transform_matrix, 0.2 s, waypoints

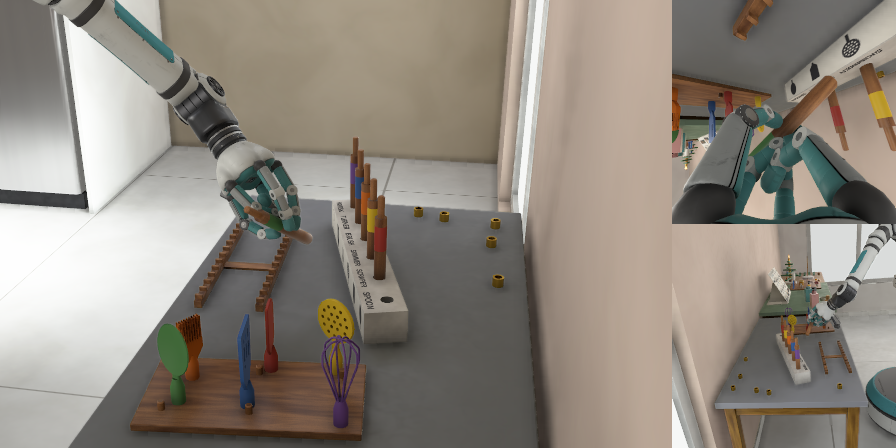R 666 338 145, 66 -36 -66, 73 7 68, 15, tips 0 -16 143, -20 7 92, 9 12 150, -7 12 150, 13 8 123. Base. Camera 1021 -783 669, -21 89 -41, 97 23 0
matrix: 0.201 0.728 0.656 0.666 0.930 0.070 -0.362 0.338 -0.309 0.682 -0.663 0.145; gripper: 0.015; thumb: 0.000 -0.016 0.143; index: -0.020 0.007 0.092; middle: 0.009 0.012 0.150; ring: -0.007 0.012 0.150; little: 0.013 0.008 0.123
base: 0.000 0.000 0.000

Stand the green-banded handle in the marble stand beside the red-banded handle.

matrix: 0.005 0.668 0.744 0.700 0.864 0.372 -0.341 0.321 -0.504 0.644 -0.575 0.154; gripper: 0.001; thumb: 0.000 -0.009 0.139; index: -0.020 0.007 0.093; middle: 0.007 0.006 0.147; ring: -0.005 0.007 0.147; little: 0.015 0.007 0.121
